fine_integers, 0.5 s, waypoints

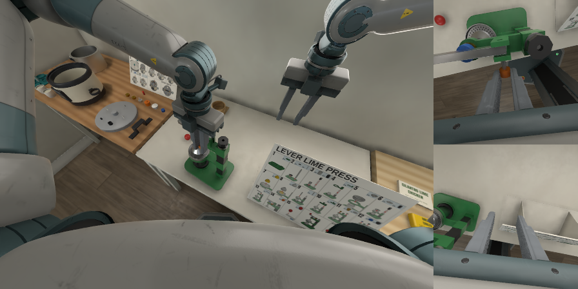R 456 -215 352, 0 0 -100, -37 -93 0, 42. L 369 66 292, -7 4 -100, -52 -86 0, 18. Base. Camera 124 2 701, 53 2 -85, 4 -100 0
45560,-21503,35159,-30854,5836,-26,4221,36898,6628,29152,-30034,8328,1238,1839,0,0,0

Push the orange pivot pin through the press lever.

45584,-21496,35156,-30863,5837,-28,4221,37581,6169,29416,-29696,8260,2679,39,-1,2,-1
